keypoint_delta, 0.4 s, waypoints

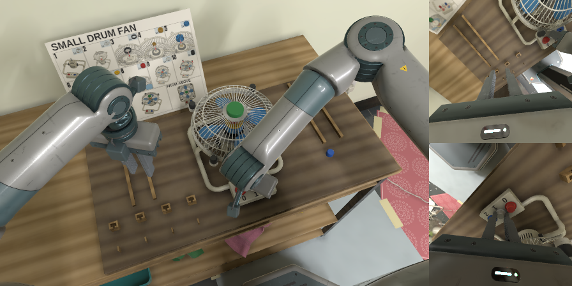R 88 795 345, 17 94 29, -86 0 52, 21. L -180 628 311, 0 100 0, 98 0 -19, 29. Base. Camera 849, -2 86 51, 100 2 0

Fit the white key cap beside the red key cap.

R500497500510500495493500506 L500500499501499501501499501 B500500500
